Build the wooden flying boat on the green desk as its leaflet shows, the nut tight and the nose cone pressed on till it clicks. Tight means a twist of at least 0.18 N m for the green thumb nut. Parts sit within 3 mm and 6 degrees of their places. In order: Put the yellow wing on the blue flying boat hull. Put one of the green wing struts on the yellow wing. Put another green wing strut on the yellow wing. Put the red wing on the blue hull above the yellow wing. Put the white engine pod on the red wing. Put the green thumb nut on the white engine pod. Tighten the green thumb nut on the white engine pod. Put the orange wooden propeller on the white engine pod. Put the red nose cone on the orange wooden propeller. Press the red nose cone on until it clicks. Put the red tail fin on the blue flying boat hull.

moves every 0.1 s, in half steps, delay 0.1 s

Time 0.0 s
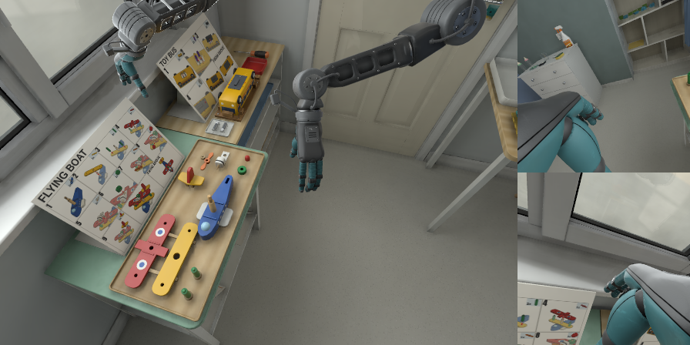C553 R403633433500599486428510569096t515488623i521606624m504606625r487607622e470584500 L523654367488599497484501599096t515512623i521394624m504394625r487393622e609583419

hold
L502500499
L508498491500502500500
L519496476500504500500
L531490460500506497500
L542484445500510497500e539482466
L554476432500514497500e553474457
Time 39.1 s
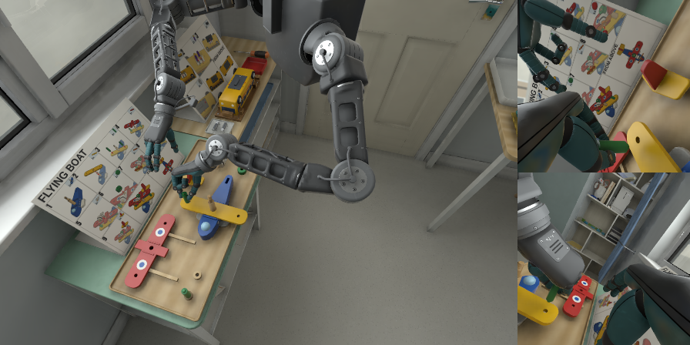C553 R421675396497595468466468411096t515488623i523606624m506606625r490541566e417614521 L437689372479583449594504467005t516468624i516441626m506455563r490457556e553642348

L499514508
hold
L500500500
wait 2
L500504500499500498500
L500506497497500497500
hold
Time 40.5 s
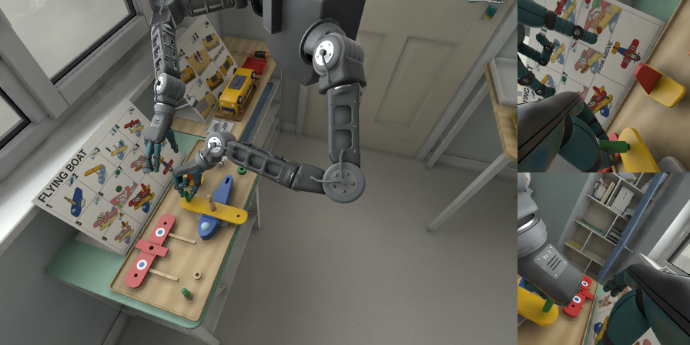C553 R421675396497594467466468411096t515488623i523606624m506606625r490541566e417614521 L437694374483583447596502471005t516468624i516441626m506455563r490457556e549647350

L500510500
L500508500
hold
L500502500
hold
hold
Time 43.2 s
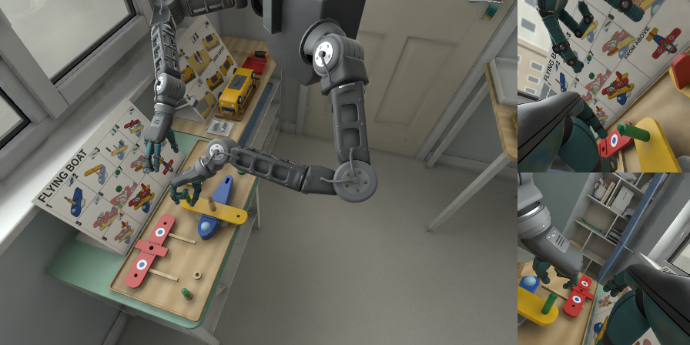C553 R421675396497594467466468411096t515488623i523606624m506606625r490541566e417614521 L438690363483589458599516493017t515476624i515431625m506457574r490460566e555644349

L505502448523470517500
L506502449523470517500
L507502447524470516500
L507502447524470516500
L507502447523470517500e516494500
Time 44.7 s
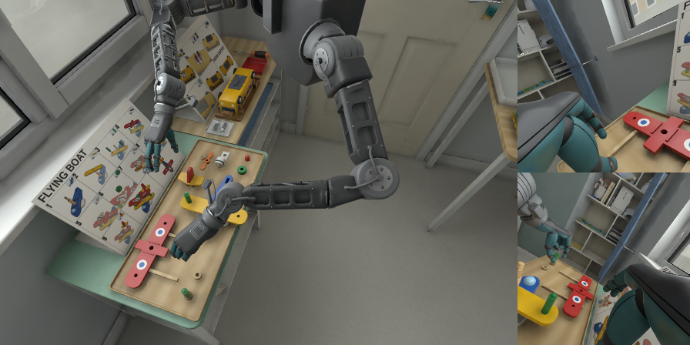C553 R421675396497594467466468411096t515488623i523606624m506606625r490541566e417614521 L443692326461592495558529577017t515476624i515431625m506457574r490460566e567645352

L508506451523468517500e498514507
L508504451523468517500e497514508
L508504448523470517500
L508504448524470516500
L508504448523470514500
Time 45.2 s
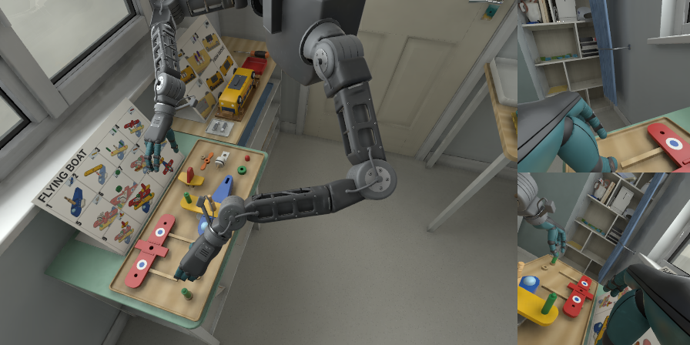C553 R421675396497594467466468411096t515488623i523606624m506606625r490541566e417614521 L444693313448585502531517593017t515476624i515431625m506457574r490460566e566649354

L508502451523470514500
L507510457520474514500
L505520469515480511500
L501522483508488506500
L500512494
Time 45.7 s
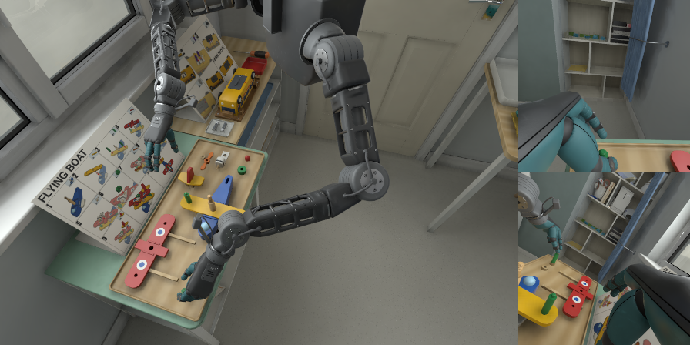C553 R421675396497594467466468411096t515488623i523606624m506606625r490541566e417614521 L446695302437578504508501600017t515476624i515431625m506457574r490460566e563654356

L500504497
hold
hold
L501510502
L501522502
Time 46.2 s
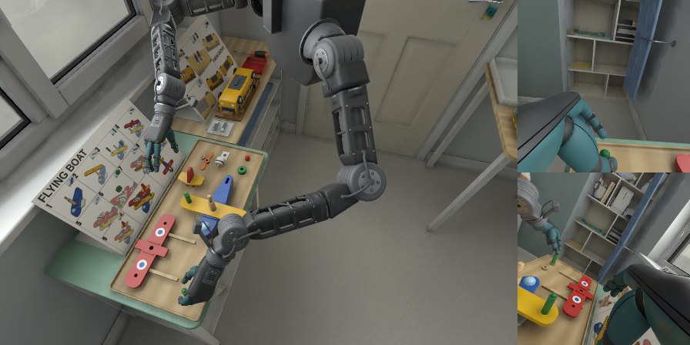C553 R421675396497594467466468411096t515488623i523606624m506606625r490541566e417614521 L446696301436577503506500600017t515476624i515431625m506457574r490460566e563655357

L503530500
L501528502
L502526499
L500522500
L500514500
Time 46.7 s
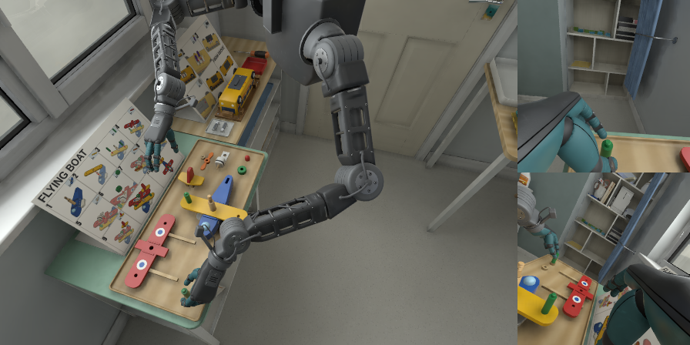C553 R421675396497594467466468411096t515488623i523606624m506606625r490541566e417614521 L446702301437577503506500600017t515476624i515431625m506457574r490460566e562657359

hold
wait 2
L500498500
Lt500495500i500505500
Lt500499500i500503500
Lt500495499i500505499m500500499r500500499
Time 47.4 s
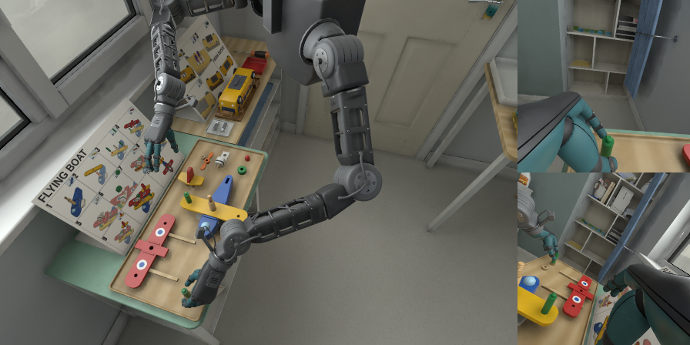C553 R421675396497594467466468411096t515488623i523606624m506606625r490541566e417614521 L446704302437577503506500600015t515475624i515432625m506457574r490460566e562658359

Lt500496500i500505500m500500501r500499500
Lt500497500i500504500m500500501r500499500
Lt500498501i500503501r500500501
Lt500497500i500504500
Lt500496500i500503500
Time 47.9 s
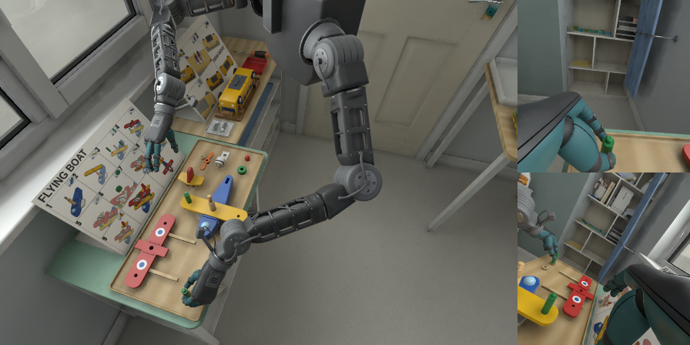C553 R421675396497594467466468411096t515488623i523606624m506606625r490541566e417614521 L446704301437577503506500600007t515470624i516438625m506457574r490459566e562658359

Lt500498499i500503499r500500499
Lt500494498i501507497m500500498r500500498
Lt501490497i502511496m500500497r500500497
Lt501489497i502511497m500500497r500500497
L502498499m500500497r500500497
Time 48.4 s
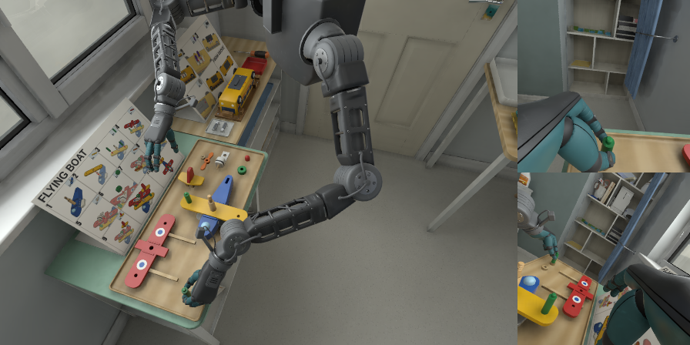C553 R421675396497594467466468411096t515488623i523606624m506606625r490541566e417614521 L446704301437577503506500600005t515468624i516441625m506457573r490460565e562658359

L502490499m500500497r500500497
L500482500m500500497r500500497
L499474498m500500497r500500497e505486488
L498470501e505484488
L500470500m500500497r500499497
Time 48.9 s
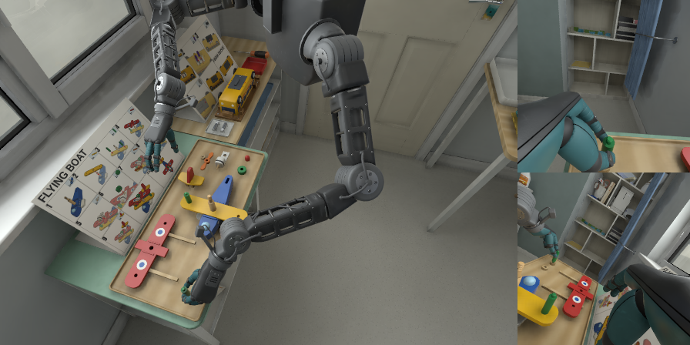C553 R421675396497594467466468411096t515488623i523606624m506606625r490541566e417614521 L446701301437577503506500600004t515468624i516441625m507456568r490460560e562656358

L500478500
L500488500m500500497
Lr500499499
hold
Lt502489497m500499498r500499499
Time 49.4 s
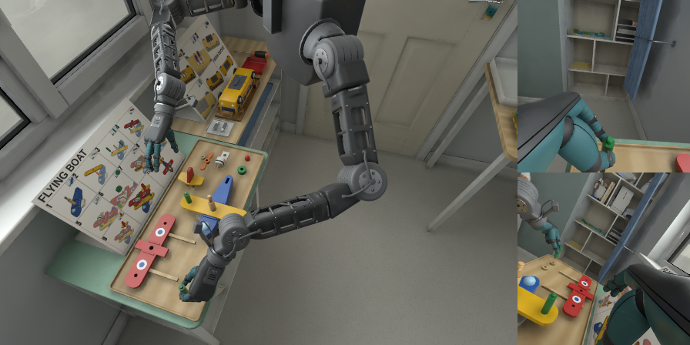C553 R421675396497594467466468411096t515488623i523606624m506606625r490541566e417614521 L446696301436577503506500600004t515468624i516441625m507456564r490458556e563654357

hold
L504496507500504500500
L510488518500510500500
L523482533500520500500
L535486552500532500500
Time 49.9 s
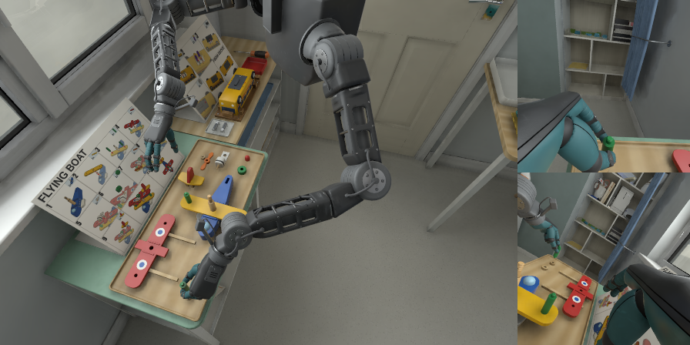C553 R421675396497594467466468411096t515488623i523606624m506606625r490541566e417614521 L447695304437577506510500600005t516468624i516441625m507455562r490457556e565653356

L542490564500538500500
L542494570500540500500e563408475
L541492568503540500500e550396472
L538492565503538500500e537392473
L537494561503536500500e525408481
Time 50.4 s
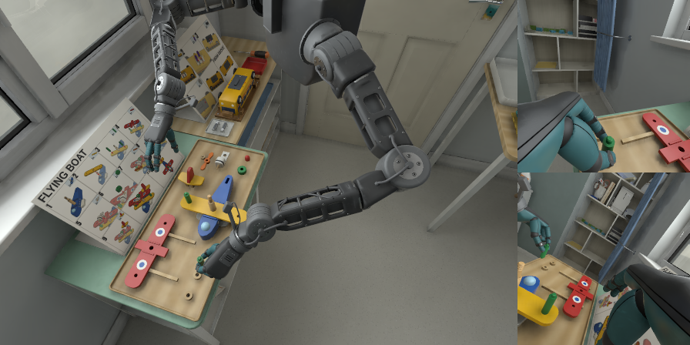C553 R421675396497594467466468411096t515488623i523606624m506606625r490541566e417614521 L458692320442577526540500591005t516468624i516441625m507455562r490457556e580635351

L533496559500534500500e519426489
L530494556500532500500e519446497
L529494554502532499500e518466503
L532496555503532500500e528482510
L534494558503534500500e531502518
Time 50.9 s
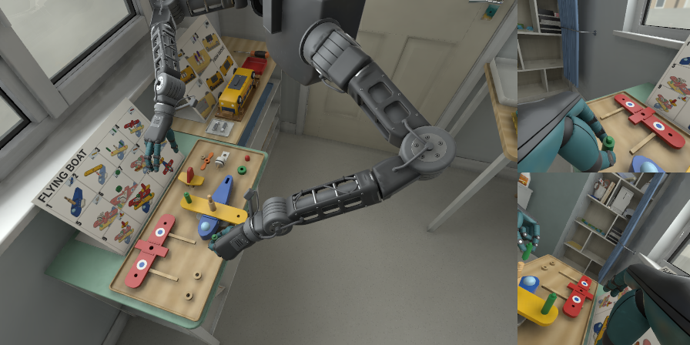C553 R421675396497594467466468411096t515488623i523606624m506606625r490541566e417614521 L466691335451577541564500577005t516468624i516441625m507455562r490457556e586619349

L538494562500536500500e542534533
L538492568500540500500e548562546
L539492572501542502500e546578556
L538494571501542502500e532568549
L529508554500532500500
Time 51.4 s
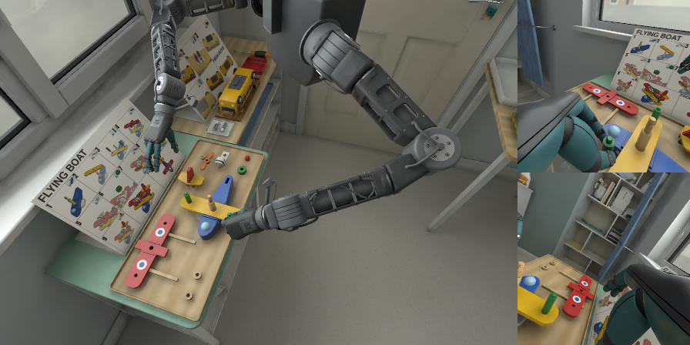C553 R421675396497594467466468411096t515488623i523606624m506606625r490541566e417614521 L476689351466576555585500553005t516468624i516441625m507455562r490457556e597628358

L518522532500520500500
L509518513
hold
hold
hold
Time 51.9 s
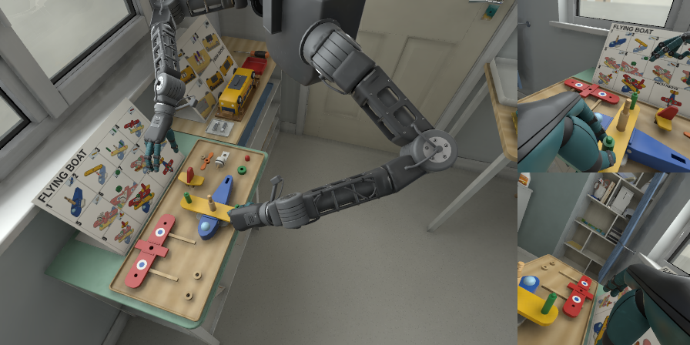C553 R421675396497594467466468411096t515488623i523606624m506606625r490541566e417614521 L480692358473576558591500542005t516468624i516441625m507455562r490457556e599634363

L499504498
L496506498500500503500
hold
hold
hold
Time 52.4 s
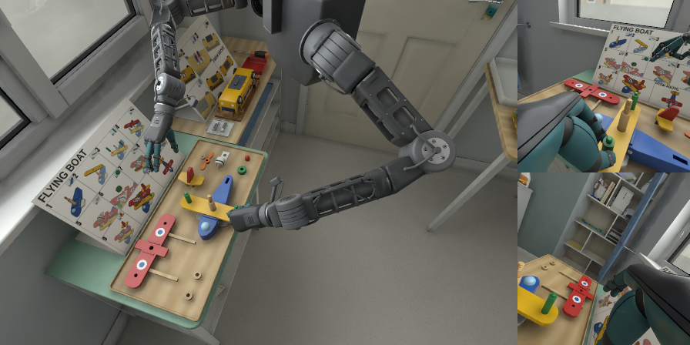C553 R421675396497594467466468411096t515488623i523606624m506606625r490541566e417614521 L479692357472576558591501542005t516468624i516441625m507455562r490457556e599635363

L501504502499500498500
L501508502
L501510502499500498500
L500510500
L500508500
L500508500
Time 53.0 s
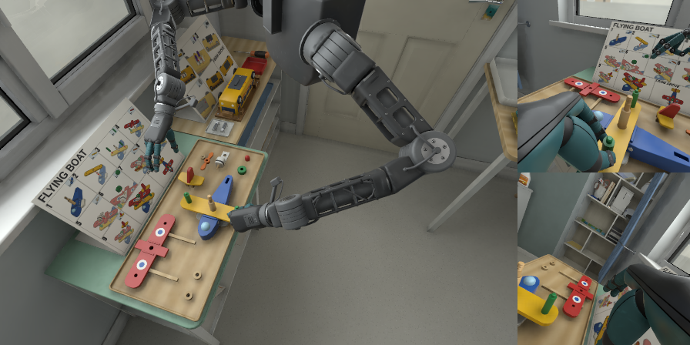C553 R421675396497594467466468411096t515488623i523606624m506606625r490541566e417614521 L479694358473577558591501542005t516468624i516441625m507455562r490457556e598635363

hold
hold
hold
Lt500494499i500505499
Lt499500500i500501500
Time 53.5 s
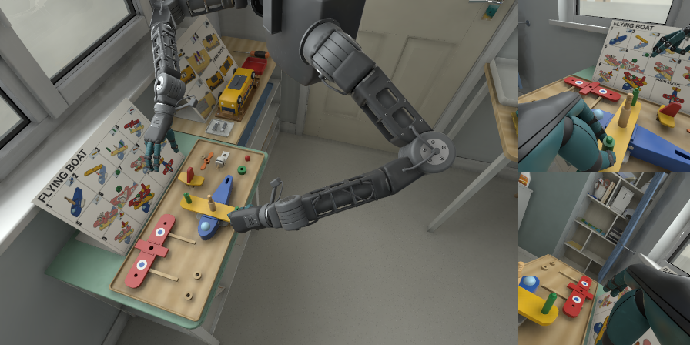C553 R421675396497594467466468411096t515488623i523606624m506606625r490541566e417614521 L479695358473577558591501542005t516468624i516441625m507455562r490457556e598635363

Lt500502500i500498500
Lt500504500i500496500
Lt500508500i499490500m500500502r500501502
Lt500507500m500501507r500501505
Lt500503500i500495500m500501505r500502508
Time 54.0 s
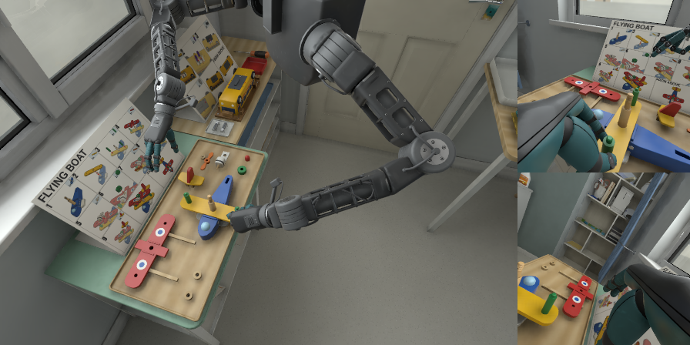C553 R421675396497594467466468411096t515488623i523606624m506606625r490541566e417614521 L479695358473577558591501542012t515473624i516436626m507455563r490458556e598635363

Lm500500506
Lm500500502r500501505
Lm499500505
Lm499501504
hold
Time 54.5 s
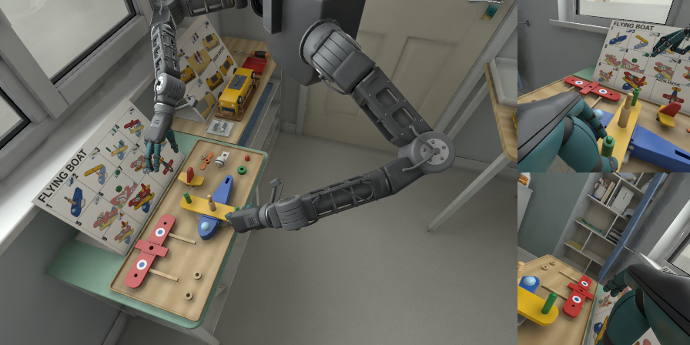C553 R421675396497594467466468411096t515488623i523606624m506606625r490541566e417614521 L479695358473577558591501542017t515476624i516430626m507456571r490460565e598635363

Lm500500502
hold
L500492500
L500476500
L500456500
L501436502e512498511
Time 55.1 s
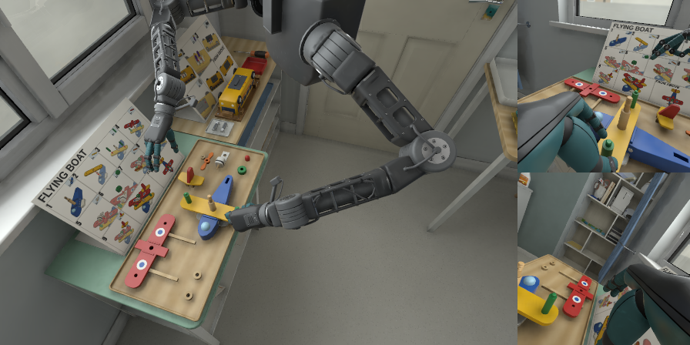C553 R421675396497594467466468411096t515488623i523606624m506606625r490541566e417614521 L479692357472577558591501542017t515476624i516430626m506457574r490460566e599635363

L501432502e512506514
L501444502e508508512
L500466500
hold
L500496500
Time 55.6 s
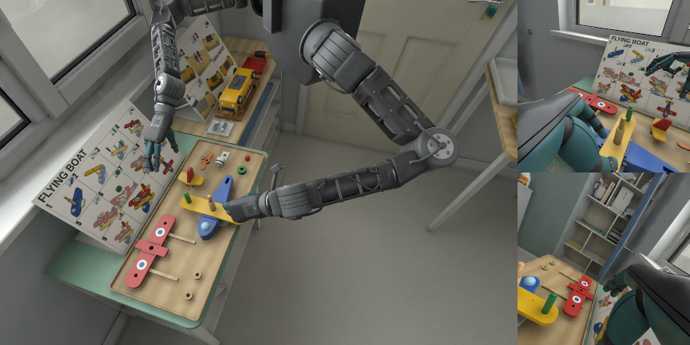C553 R421675396497594467466468411096t515488623i523606624m506606625r490541566e417614521 L479680358473577558591501542017t515476624i516430626m506457574r490460566e601635365

hold
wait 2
L499500498
L497502497498500501500
L495504494
L491506492496502501500e490512498
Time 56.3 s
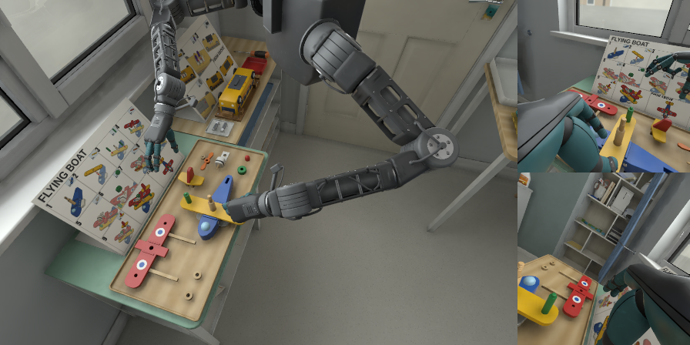C553 R421675396497594467466468411096t515488623i523606624m506606625r490541566e417614521 L479680357472577557591501542017t515476624i516430626m506457574r490460566e601635365

L488508489496502501500e487518498
L484510488494504502500e483522496
L481512484494504502500e479522494
L477512483493504504500e475526495
L473514481493506504500e471526494
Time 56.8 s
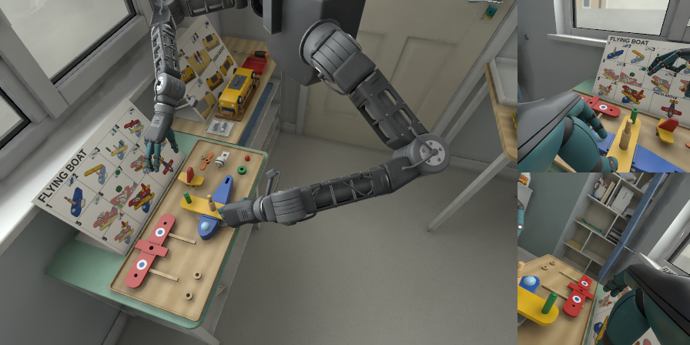C553 R421675396497594467466468411096t515488623i523606624m506606625r490541566e417614521 L475682354473579555592504539017t515476624i516430626m506457574r490460566e597639364

L469516482493506504500e467528492
L463514482490508504500e461528489
L460514482487510503500e458528489
L456514483487510503500e454524487
L453514482487510503500e450522485
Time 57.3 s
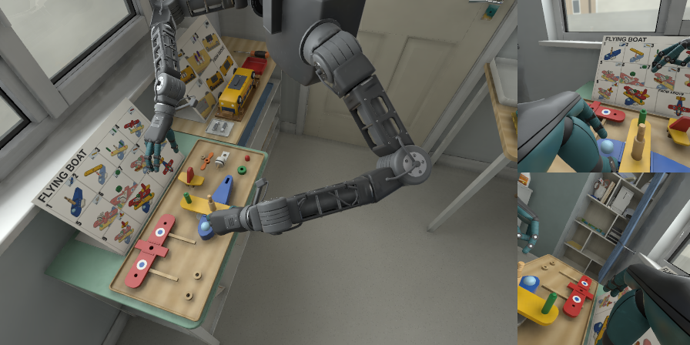C553 R421675396497595467466468411096t515488623i523606624m506606625r490541566e417614521 L467686349474583550594510532017t515476624i516430626m506457574r490460566e588646362

L449512484486512502500e447520485
L447510485483514502500e442518485
L444506485483514502500
L444504485483514502500
L444500485480514501500
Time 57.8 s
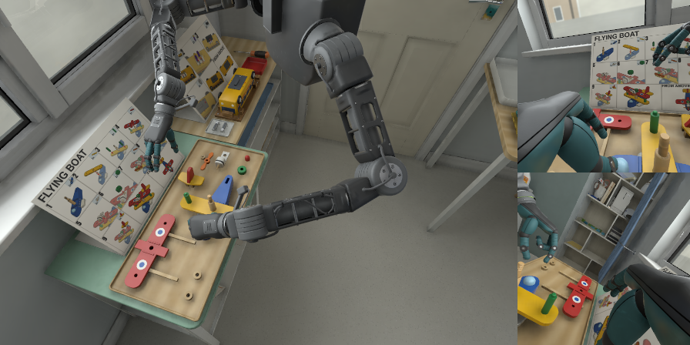C553 R421675396497594467466468411096t515488623i523606624m506606625r490541566e417614521 L454689345478588542597515519017t515476624i516430626m506457574r490460566e574651358

L444496485479516500500e440498480
L446494483479516500500e439490479
L448490479479514500500e442486479
L449486481479514500500e443486483
L455484481479514500500e447484485
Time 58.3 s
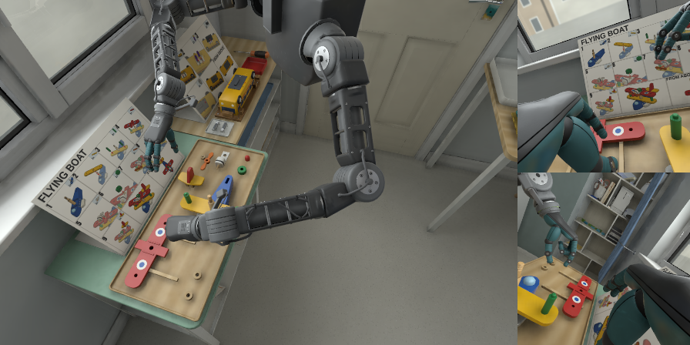C553 R421675396497594467466468411096t515488623i523606624m506606625r490541566e417614521 L440688340483594528598517503017t515476624i516430626m506457574r490460566e559650353

L457482481480512499500e450480485
L462482480480510499500e456478486
L465480480480510499500e458480489
L470480481482510497500e462480490
L474482483485508497500e468480491
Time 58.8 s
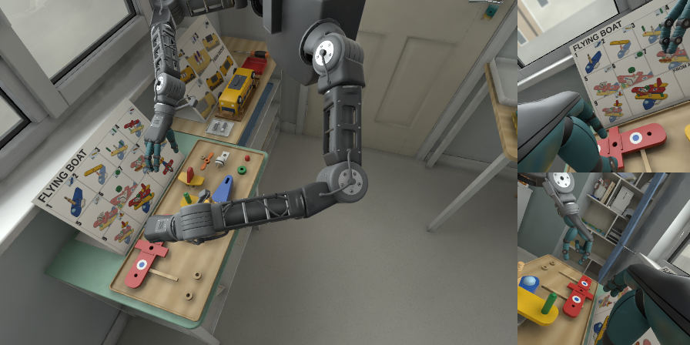C553 R421675396497594467466468411096t515488623i523606624m506606625r490541566e417614521 L430683335486598513598515490017t515476624i516430626m506457574r490460566e547646350

L478484484487506498500e475482493
L484486488489504499500e482484494
L488488489492504499500e486488496
L492492491494502500500
L496494495497502500500
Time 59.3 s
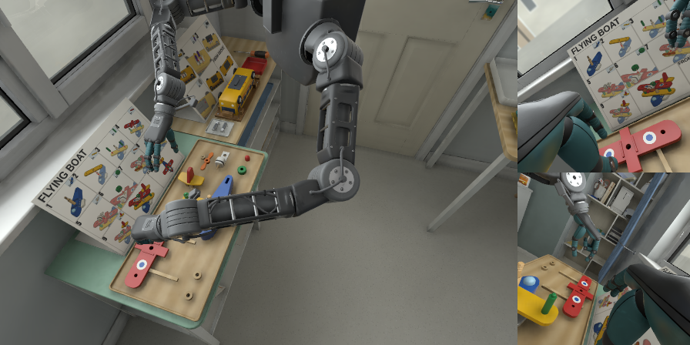C553 R421675396497594467466468411096t515488623i523606624m506606625r490541566e417614521 L426680331488599504598513484017t515476624i516430626m506457574r490460566e541641348

L499498498
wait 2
Li499500500
Lt499505501i500493501m500500506
Lt499517502i500481501m499492527
Lt500529500i504474500m498465546
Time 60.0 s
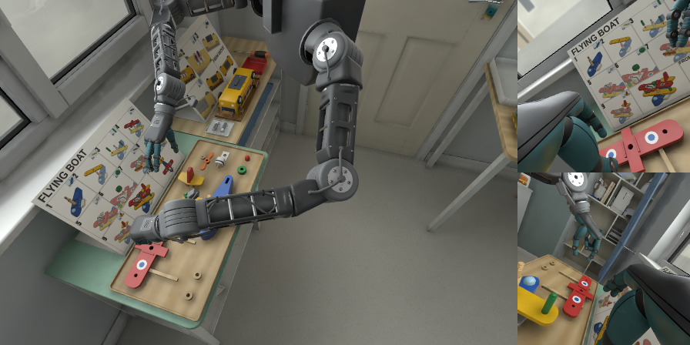C553 R421675396497594467466468411096t515488623i523606624m506606625r490541566e417614521 L426679331488599504598512483022t515479625i515426627m506457579r490460566e540641348

Lt500530498i507474498m499441541
Li506483497m501447520
Li505492498
Li502497499m502490499
hold
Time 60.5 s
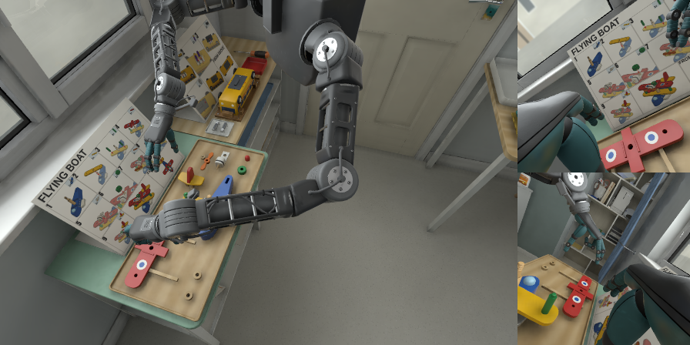C553 R421675396497594467466468411096t515488623i523606624m506606625r490541566e417614521 L426679331488599504598512483096t515511623i523395624m506396625r490460566e540641348

Lt500501500
Lt500497501i500503501m500503500
L490510498499502498500t500482501i500516501m500513500
L478526496497504497500t500483501
L458548494496510493500t500488500i500511500m500512500
L444568490496514490500i500504500m500505500
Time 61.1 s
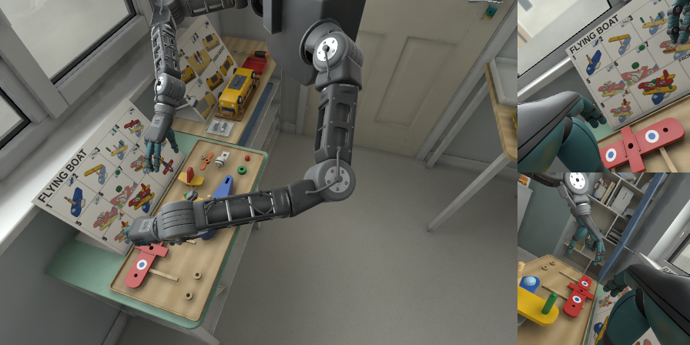C553 R421675396497594467466468411096t515488623i523606624m506606625r490541566e417614521 L424681330489599503598511482076t515498624i523408626m507405625r490460566e537642349

L434576488495516488500m500505500
L434576488495514488500
L448566492495512491500
L468556496495508494500
L487538498
